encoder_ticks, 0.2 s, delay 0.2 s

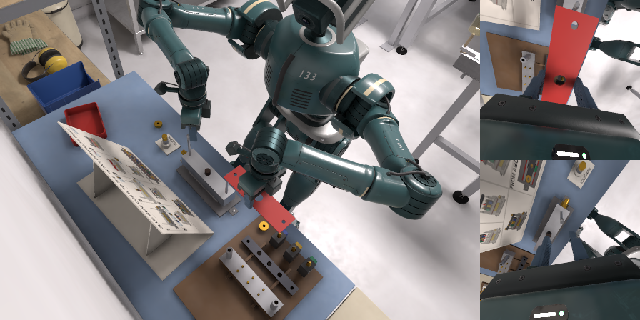R joints 109 27 -90 102 -72 95 -58, 411 -64 211, 1 0 -100, -72 -69 0, 36. L joints 115 48 -97 107 -70 97 -30, 419 199 218, 0 0 -100, -100 -1 0, 55. Torso joints 368. Base. Camera 759 438 984, -41 -38 -83, -74 67 6
3290,2350,1027,3208,1231,3128,1391,36,3359,2592,948,3269,1248,3149,1707,55,368,0,0,2048

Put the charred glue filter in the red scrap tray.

3218,2237,983,3155,1156,3053,1435,36,3356,2664,946,3278,1228,3170,1647,49,367,0,0,2048
